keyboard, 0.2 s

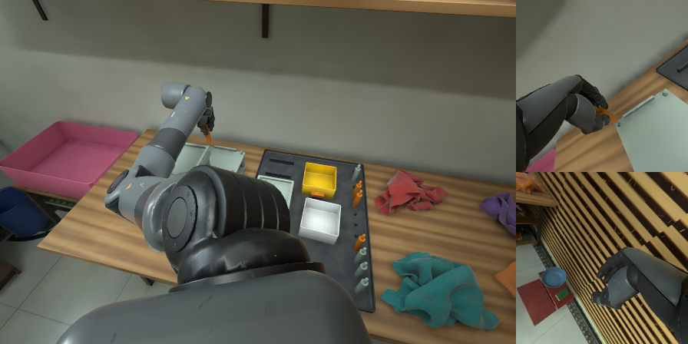R 420 414 -579, -1 100 3, 97 0 23, 28, tips 17 24 124, 25 69 125, 6 68 125, -13 41 67. L -186 540 753, -1 100 4, -27 4 -96, 8, tips 17 -35 122, 25 -60 124, 6 -60 124, -14 -43 57. Base. Head 80 45. Camera 707, 0 71 70, 100 0 0

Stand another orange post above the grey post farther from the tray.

R> x1 L> a5 f10 x8 thumb 1 -2 -1 index 0 2 -1 middle 0 1 0
